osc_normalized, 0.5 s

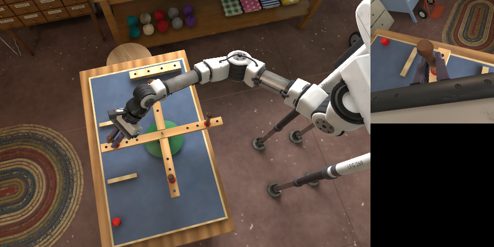R 963 -120 132, 70 42 -58, 51 -86 0, 14. Base. Camera 756 177 1062, -7 -31 -95, -97 22 0

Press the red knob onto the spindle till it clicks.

[0.000, -0.003, 0.007, 0.000, 0.000, 0.000, 0.28, 0.000, 0.000, 0.000]
